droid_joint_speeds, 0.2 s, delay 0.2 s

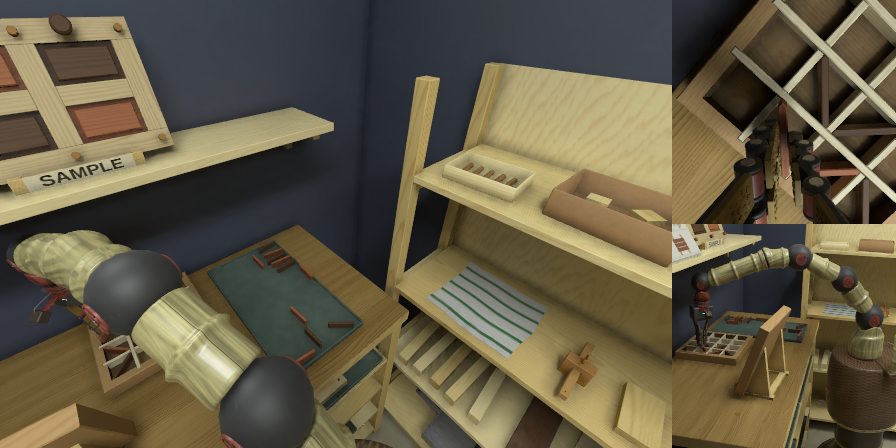R joints 1 38 17 55 -6 67 67, 797 -39 76, 4 -10 -99, -91 -41 1, 7. Torso joints 123. Base. Camera 22 114 771, 38 -71 -59, -88 -48 1

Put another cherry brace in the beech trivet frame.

[0.00, 0.01, 0.00, 0.00, 0.04, 0.01, -0.01, 1.00, 0.000, 0.000, 0.000, 0.00]
